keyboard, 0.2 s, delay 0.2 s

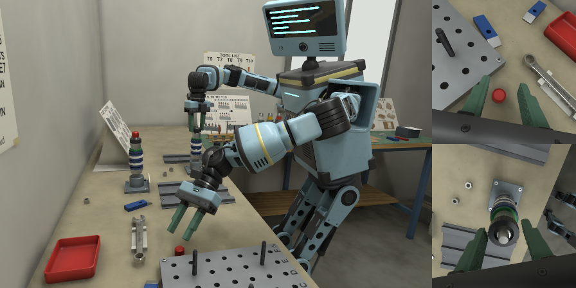R -74 263 1236, -1 100 -1, 74 1 68, 50. L -73 398 631, -43 70 -57, -80 0 61, 42. Base. Camera 463, 1 26 97, 100 -4 0

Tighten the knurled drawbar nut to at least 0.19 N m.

R> r1 q25
